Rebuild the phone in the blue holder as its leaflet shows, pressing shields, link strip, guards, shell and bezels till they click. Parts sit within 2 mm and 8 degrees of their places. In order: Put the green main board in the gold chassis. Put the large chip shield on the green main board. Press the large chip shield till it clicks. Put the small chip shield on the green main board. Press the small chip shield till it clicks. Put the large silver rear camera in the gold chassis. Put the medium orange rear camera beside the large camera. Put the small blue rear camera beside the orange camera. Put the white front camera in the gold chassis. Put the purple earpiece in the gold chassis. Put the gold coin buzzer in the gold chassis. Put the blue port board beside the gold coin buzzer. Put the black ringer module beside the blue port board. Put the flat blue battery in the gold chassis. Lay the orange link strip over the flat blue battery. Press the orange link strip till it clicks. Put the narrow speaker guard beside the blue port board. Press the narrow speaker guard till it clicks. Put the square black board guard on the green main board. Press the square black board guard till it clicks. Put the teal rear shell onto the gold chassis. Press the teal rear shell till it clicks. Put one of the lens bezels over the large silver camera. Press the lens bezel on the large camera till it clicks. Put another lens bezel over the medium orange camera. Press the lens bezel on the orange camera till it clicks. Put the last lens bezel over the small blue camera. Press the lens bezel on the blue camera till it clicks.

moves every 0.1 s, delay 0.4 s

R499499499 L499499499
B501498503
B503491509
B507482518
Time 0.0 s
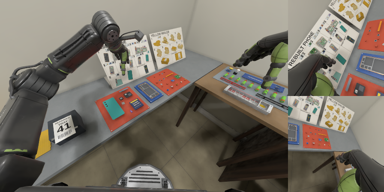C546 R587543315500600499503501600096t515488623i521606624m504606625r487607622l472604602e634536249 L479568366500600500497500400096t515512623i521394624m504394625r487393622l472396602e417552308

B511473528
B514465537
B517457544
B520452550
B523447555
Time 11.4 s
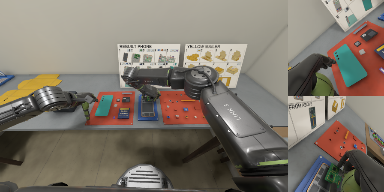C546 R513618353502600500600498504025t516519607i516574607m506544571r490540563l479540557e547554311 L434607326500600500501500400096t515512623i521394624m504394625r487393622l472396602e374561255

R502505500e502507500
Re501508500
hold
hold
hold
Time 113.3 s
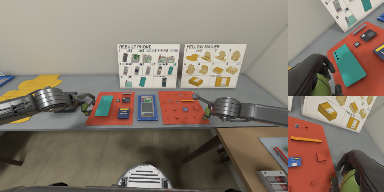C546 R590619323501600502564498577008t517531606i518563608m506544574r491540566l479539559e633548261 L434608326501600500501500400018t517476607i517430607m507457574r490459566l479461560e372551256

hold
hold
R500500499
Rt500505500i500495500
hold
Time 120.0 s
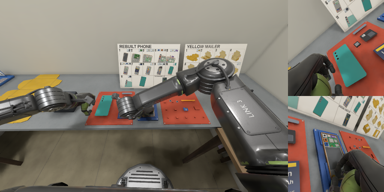C546 R503618326502600502564497577005t518532607i518561608m507544574r490540566l479539559e557544312 L434607326501600500501500400018t517476607i517430607m507457574r490459566l479461560e373551255

R530492504500511500500t499490501i499510499 L492492491500500501500
R545493506501516500500 L490490488
R555497507500520500500t500495500 L491491489
R559499508500523500500e537491493 L494495493
R559499508500523500500t500500499e531476489
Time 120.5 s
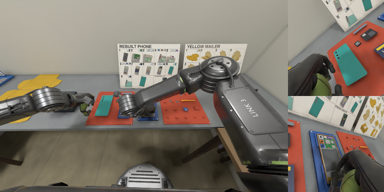C546 R509616327502600502569497572012t517528607i517566608m507544574r490540566l479539559e562542312 L433606325500600500501500400018t517476607i517430607m507457574r490459566l479461560e372551252

R559498509500522500500e532479487
R559498508500522500500e535493487
R559498508500523499500e537499486
R557497508500522499500
R548497506500518500500
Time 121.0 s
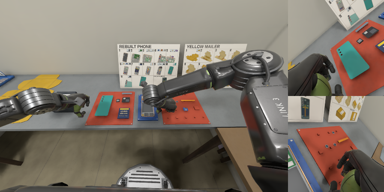C546 R540615331502600501592498539020t517523607i517571607m507544574r490540566l479539559e582535307 L429604322500600500501500400018t517476607i517430607m507457574r490459566l479461560e371553247

R535498504500513500500
R519499502500507499500
R507499500
hold
R500499499500500500500
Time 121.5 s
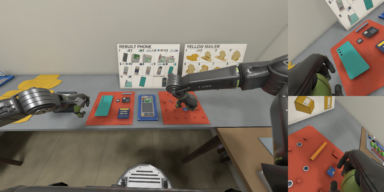C546 R566614335502600500600498504020t517523606i517571607m507544574r490540566l479539559e599536300 L429604322500600500501500400018t517476607i517430607m507457574r490459566l479461560e371553247

hold
hold
L502498499
hold
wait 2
R500507499
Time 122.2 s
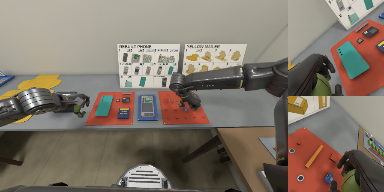C546 R568614336503600500600497502020t517523606i517571607m507544574r490540566l479539559e599536299 L429604322500600500501500400018t517476607i517430607m507457574r490459566l479461560e371553247

R500515499
R501517499500500501500
R501513500
R501508499
R500504499
R501502499
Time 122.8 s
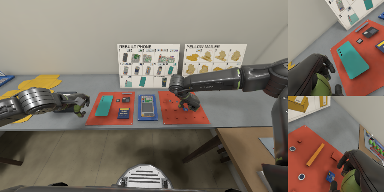C546 R568620336503600500600497502020t517523606i517571607m507544574r490540566l479539559e599539300 L429604322500600500501500400018t517476607i517430607m507457574r490459566l479461560e371552247

hold
hold
hold
Rt501511500i501489501
R500499499t500502500i500499500r500500499
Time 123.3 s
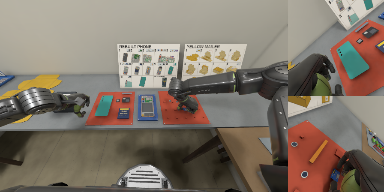C546 R568622336502600500600498502020t517523606i517571607m507544574r490540566l479539559e599541301 L429604322500600500501500400018t517476607i517430607m507457574r490459566l479461560e371552247

Ri500500499m500500499l500500499
Rt500501500i500499500m500500501r500499500l500499500
Rt500498500i501496500m499500500r500500499l500500499
Rm500500499
Rt500504500i500495500m500500501r500500501l500500501
Rt500505500i500495500m500500501
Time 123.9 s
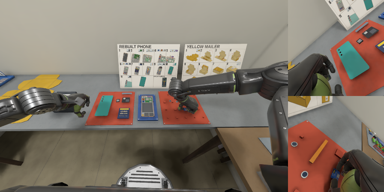C546 R568622336502600500600498502015t517526607i517569607m507544573r490540565l479539559e598541301 L429604322500600500501500400018t517476607i517430607m507457574r490459566l479461560e371553247

Rr500500501
Rt500500499i500499499m500500499l501500499
R501499499m500500498r500500498
R501495499l501501498
R499490499m500500498
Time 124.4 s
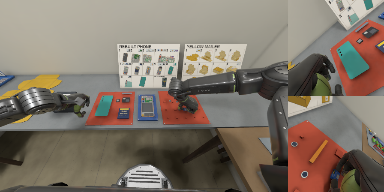C546 R568622336502600500600498502011t517528607i518563609m506544574r490540566l478539560e599541301 L429604322500600500501500400018t517476607i517430607m507457574r490459566l479461560e371552247

R485485496
R469482494
R451487492
R439493489e449492519
R434498488500499500500e438491518
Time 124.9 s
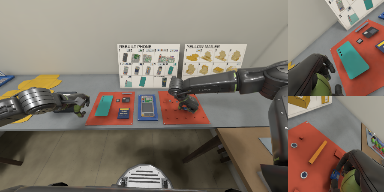C546 R567620335502600500600498502011t517527607i518563608m506544572r490540564l479540558e597539301 L429604322500600500501500400018t517476607i517430607m507457574r490459566l479461560e371552247

R434498488e438498514
R434500488e441506510
R437502488e443512506
R447507490e454522504
R461510492500499501500e469530503
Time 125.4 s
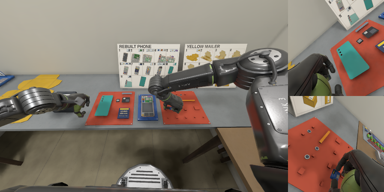C546 R537615331503600500600497503011t517527607i518563608m506544571r490540564l479540558e571536310 L430604322500600500501500400018t517476607i517430607m507457574r490459566l479461560e371552247

R480507496e484522502 L502498499
R495502499
R501500499
hold
hold
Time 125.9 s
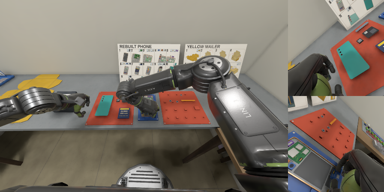C546 R509619326503600500600497504011t517527607i518563608m506544571r490540564l479540558e551546312 L430604322500600500501500400018t517476607i517430607m507457574r490459566l479461560e372552248

R501502500
R502505500e500510501
R502504499
R501501499
hold
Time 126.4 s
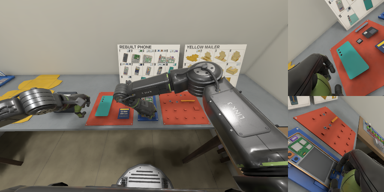C546 R509620326502600500600498504011t517527607i518563608m506544571r490540564l479540558e551547312 L430605322500600500501500400018t517476607i517430607m507457574r490459566l479461560e371552248

hold
R501499499r500501499
Rr500500499
Rt500499500i500501500r500499500
Rt500496500i500504500r500500501
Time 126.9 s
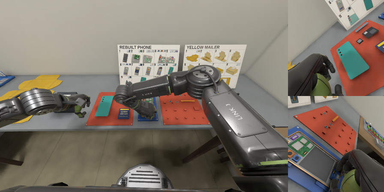C546 R509622326502600500600498504011t517527607i518563608m506544571r490540564l479540558e551550312 L430605322500600500501500400018t517476607i517430607m507457574r490459566l479461560e371553248

hold
Rt500499500i499504500m500500501l500500501
hold
R501497499
R501495499m500500501e502503500
R501493499m500500501r500500501e502506501
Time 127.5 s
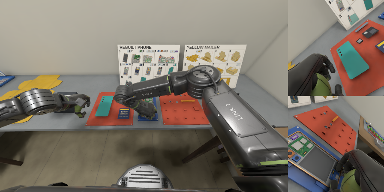C546 R509622326502600500600498504016t517524606i518567608m506544571r490540565l479540558e551550312 L430605322500600500501500400018t517476607i517430607m507457574r490459566l479461560e371553248

R501492499m500500502l500499501e502505500 Le500498499
R501493500e501500500 L501498500500500500500
Re500503500
hold
hold
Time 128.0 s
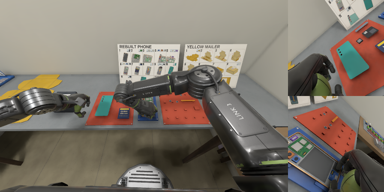C546 R509620326502600500600498504016t517525606i517569608m506544573r490540565l479540559e552552312 L430605322500600500501500400018t517476607i517430607m507457574r490459566l479461560e371553248

Rt501505500i501495500 L501499499
R501500499e500508501
R501501499i501495500e500509500
Rt500502500i501495500e499506500
R501500500i500495500
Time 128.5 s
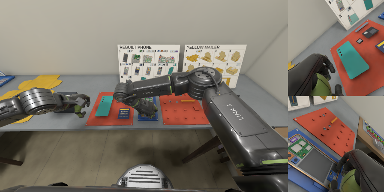C546 R509619326502600500600498504015t517526607i517568608m506544574r490540566l479539560e553552312 L430605322500600500501500400018t517476607i517430607m507457574r490459566l479461560e371552248

R501501499t499502500i500495500
R502501499t500503500i500495500
R502501499t500504500i501495500
R501501500500500499500t500504500i501495500
Rt500504500i501495500
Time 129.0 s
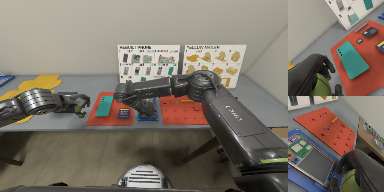C546 R509620326502600500600498504006t518531607i518560608m506544574r490540566l479539560e553555312 L430605322500600500501500400018t517476607i517430607m507457574r490459566l479461560e371552248

R501500499i500496500
R501501499t500503499i500497499
R501503499t500503499
R501504499t500504500
R501503499t500504500
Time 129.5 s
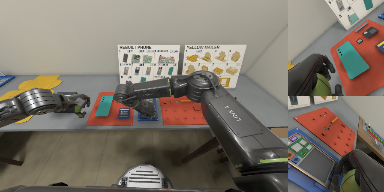C546 R509621326503600500600497504000t517536607i519552608m506544574r490540566l479539560e553555312 L430605322500600500501500400018t517476607i517430607m507457574r490459566l479461560e371552248

Rt500504500
R500500499t500499500
Rt501501499i501496498m500500498r500500499l500501499
R499500498i501497498m500500497r500500497l501500498
Rm500500497l501500497
Rm500500497r500500497l501500497
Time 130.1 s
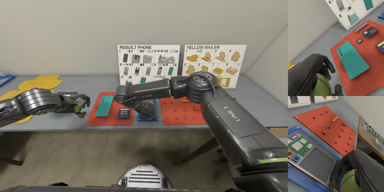C546 R509622326503600500600497504000t517541606i519552608m506544574r490540566l479539560e553556312 L430605322500600500501500400018t517476607i517430607m507457574r490459566l479461560e371552248

Rt500501500m500500497r500501498
Rr500501498
Rl500501499
R500499499i500498499
R500497499t500498500i499502500m500500501r500500501l500500501
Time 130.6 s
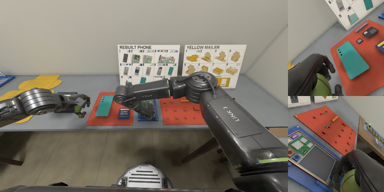C546 R509622326503600500600497504000t518540605i520551607m507544570r490540562l479539556e552556312 L430605322500600500501500400018t517476607i517430607m507457574r490459566l479461560e371552248

R501494499t500492501i499510501m500500503r500500502
R501490499t500488501i498515500m500500502r500499505l500500503
R501488499t500489502m500500502r500499503l500500502
R501492499t500493501m500500503l500500502
Rt500497499r500500501
Rt500499499
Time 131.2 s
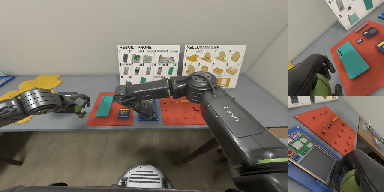C546 R509621325503600500600497504000t518536606i519557608m507544571r490541562l479540556e552555312 L430605322500600500501500400018t517476607i517430607m507457574r490459566l479461560e371552248

Rl500499501
R503498499500499500500t500504500i500496500 L503499501
R515495499500492500500t500502499i500498499r500500499e512487501 L512503510500499500500
R530493499500484500500t500504500i500497500r499500500e530479500 L522507522501498500500e509494540
R547492500500476501500t500501500 L535512535501497500500e520494560
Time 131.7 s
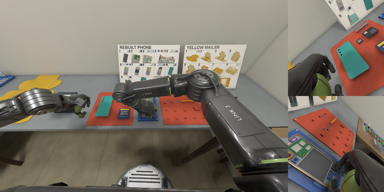C546 R508618325503600500600497504014t518527606i517567608m507544574r490540566l479539559e552554312 L430605322500600500501500400018t517476607i517430607m507457574r490459566l479461560e371552248

R558493499499470501500t500502501r500500501 L543516543501496500500
R563489499499467500500t500501499i500498499r500501500 L547514547501496501500
R563489497499466500500t500499500i500499500 L546516545501497500500
R562489497499466500500t499500500 L538513537502497500500
R561489497500467500500t500500501 L527509527502497500500
